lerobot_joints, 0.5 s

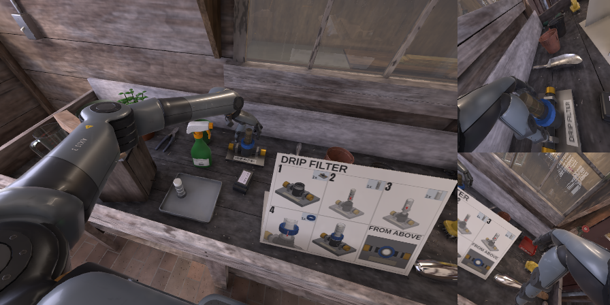R joints -26 63 62 132 85 -95 12, 361 -486 362, 0 0 -100, 100 0 0, 96, tips 17 -13 122, 29 106 123, 6 107 125, -18 107 121. L joints 71 43 -75 68 101 -44 -26, 706 108 100, 0 -1 -100, -55 84 0, 77, tips 17 -2 125, 28 -93 125, 6 -97 125, -17 -98 121. Torso joints 735. Base. Head 16 47. Camera 127 23 629, 66 19 -73, 28 -96 0
{"right_j1.pos": -26.1, "right_j2.pos": 62.6, "right_j3.pos": 62.4, "right_j4.pos": 131.8, "right_j5.pos": 84.8, "right_j6.pos": -95.1, "right_j7.pos": 12.4, "right_grip.pos": 100, "right_thumb_x.pos": 16.8, "right_thumb_y.pos": -12.6, "right_thumb_z.pos": 122.0, "right_index_x.pos": 29.1, "right_index_y.pos": 106.0, "right_index_z.pos": 123.5, "right_middle_x.pos": 5.6, "right_middle_y.pos": 106.9, "right_middle_z.pos": 124.6, "right_ring_x.pos": -18.0, "right_ring_y.pos": 106.8, "right_ring_z.pos": 121.1, "left_j1.pos": 70.9, "left_j2.pos": 43.3, "left_j3.pos": -75.3, "left_j4.pos": 68.1, "left_j5.pos": 101.4, "left_j6.pos": -43.6, "left_j7.pos": -26.4, "left_grip.pos": 80, "left_thumb_x.pos": 17.1, "left_thumb_y.pos": -2.0, "left_thumb_z.pos": 124.7, "left_index_x.pos": 27.8, "left_index_y.pos": -93.1, "left_index_z.pos": 125.4, "left_middle_x.pos": 5.6, "left_middle_y.pos": -97.1, "left_middle_z.pos": 124.8, "left_ring_x.pos": -17.1, "left_ring_y.pos": -97.5, "left_ring_z.pos": 121.0, "t1.pos": 734.9, "forward.pos": 0.0, "left.pos": 0.0, "turn_left.pos": 0.0, "pan.pos": 16.0, "tilt.pos": 47.0}

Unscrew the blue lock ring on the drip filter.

{"right_j1.pos": -26.0, "right_j2.pos": 62.9, "right_j3.pos": 62.1, "right_j4.pos": 131.6, "right_j5.pos": 84.7, "right_j6.pos": -95.0, "right_j7.pos": 12.6, "right_grip.pos": 100, "right_thumb_x.pos": 16.8, "right_thumb_y.pos": -12.6, "right_thumb_z.pos": 122.0, "right_index_x.pos": 29.1, "right_index_y.pos": 105.9, "right_index_z.pos": 123.5, "right_middle_x.pos": 5.6, "right_middle_y.pos": 106.9, "right_middle_z.pos": 124.6, "right_ring_x.pos": -18.0, "right_ring_y.pos": 106.8, "right_ring_z.pos": 121.1, "left_j1.pos": 68.7, "left_j2.pos": 34.9, "left_j3.pos": -68.3, "left_j4.pos": 52.8, "left_j5.pos": 108.5, "left_j6.pos": -53.3, "left_j7.pos": -51.4, "left_grip.pos": 87, "left_thumb_x.pos": 17.1, "left_thumb_y.pos": 3.7, "left_thumb_z.pos": 123.9, "left_index_x.pos": 27.9, "left_index_y.pos": -97.2, "left_index_z.pos": 124.7, "left_middle_x.pos": 5.6, "left_middle_y.pos": -96.6, "left_middle_z.pos": 125.0, "left_ring_x.pos": -17.6, "left_ring_y.pos": -97.5, "left_ring_z.pos": 121.1, "t1.pos": 734.6, "forward.pos": -0.1, "left.pos": 0.0, "turn_left.pos": 0.0, "pan.pos": 16.0, "tilt.pos": 47.0}
